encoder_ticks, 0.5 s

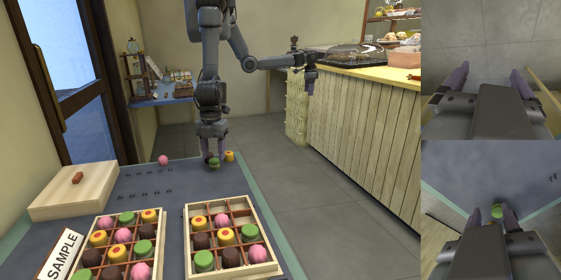R joints -6 -7 79 111 19 -104 9, 57 -588 997, -1 0 -100, -96 28 0, 48. L joints 19 2 4 78 1 -97 -5, 542 286 990, 0 0 -100, 0 -100 0, 94. Torso joints 650. Base. Camera 179 -1330 1369, -16 91 -39, 99 14 -8
1977,1968,2943,3312,2264,868,2154,48,2266,2065,2093,2938,2061,940,1987,94,650,0,0,2048

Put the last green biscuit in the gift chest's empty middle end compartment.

1956,1910,2927,3366,2298,873,2118,48,2266,2066,2093,2938,2060,940,1987,94,650,0,0,2048
